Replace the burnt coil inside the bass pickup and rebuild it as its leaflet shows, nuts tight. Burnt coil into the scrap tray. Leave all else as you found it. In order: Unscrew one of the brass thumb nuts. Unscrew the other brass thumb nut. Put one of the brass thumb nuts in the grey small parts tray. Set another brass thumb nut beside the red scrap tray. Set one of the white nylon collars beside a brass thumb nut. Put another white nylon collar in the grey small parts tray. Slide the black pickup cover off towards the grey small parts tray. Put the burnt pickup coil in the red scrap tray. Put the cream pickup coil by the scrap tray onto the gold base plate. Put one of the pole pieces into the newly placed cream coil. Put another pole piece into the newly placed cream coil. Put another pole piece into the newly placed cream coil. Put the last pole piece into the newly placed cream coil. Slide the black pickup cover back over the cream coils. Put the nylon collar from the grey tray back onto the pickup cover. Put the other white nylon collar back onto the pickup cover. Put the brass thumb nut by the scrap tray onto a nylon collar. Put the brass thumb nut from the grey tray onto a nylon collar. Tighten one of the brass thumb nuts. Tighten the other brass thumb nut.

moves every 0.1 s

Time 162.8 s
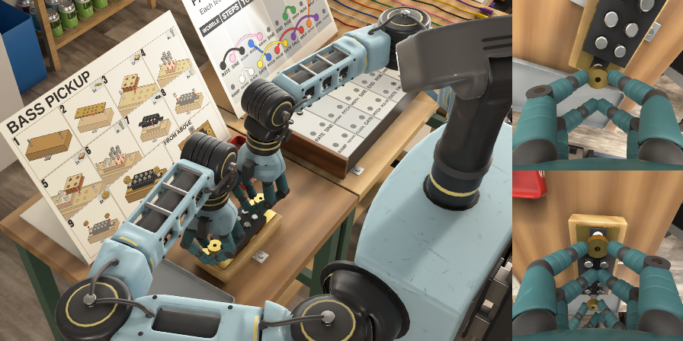C547 R503732447492599489581500442019t518483631i519517631m481505627r481493627e569676497 L484732419499600495596500471017t519517630i519483631m481495627r481505627e456677351

R497499502500529500500t501517492i499472486m500485491r500515491 L496499500500528500500t499485495i500525488m500510495r500490495
R498499501500521500500t501518492i499471485m500484491r500516491 L498499501500521500500t499483494i500528486m500513493r500487493
R499499501500516500500i499471485 L499499500500515500500t499481492i500531483m500516490r500484491
R499499501500514500500i499471485r500516491e499497500 L499499500500513500500t499480491i500532482m500518489r500482490
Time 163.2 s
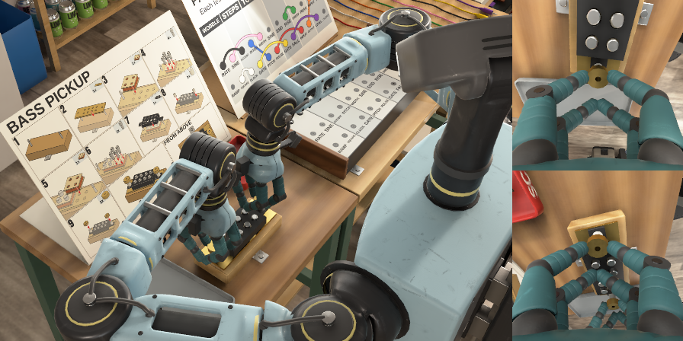C547 R502732448489599491564500423019t518483631i519517631m481504627r481494627e570677497 L483732420497600495585500448017t519517631i519483631m481495627r481505627e456676351

R499499501500513500500i499470484m500484490 L499499500500512500500t499480492i500531483m500517490r500483490
R501499499500497500500i499470484 L501500499500497500500t499481492
Ri498470484
Ri498470485
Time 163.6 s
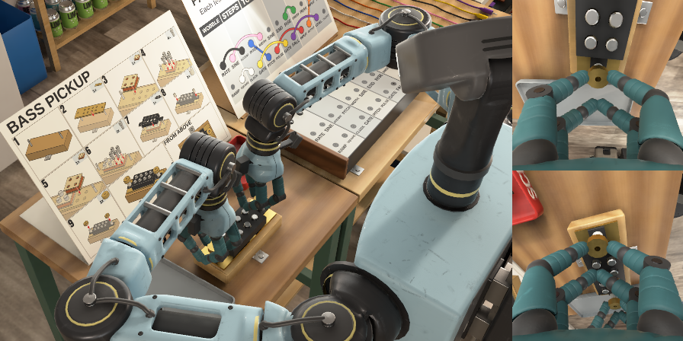C547 R502732448489599491565500424018t518483631i519517631m481504627r481494627e570676497 L483732420497600495585500448017t519517631i519483631m481495627r481505627e456676351

Ri498471485
Rt501518492i498471485
Ri498471484r500517490 L500499499500505500500m500516490r500484491
Ri498470484 L499499500500516500500
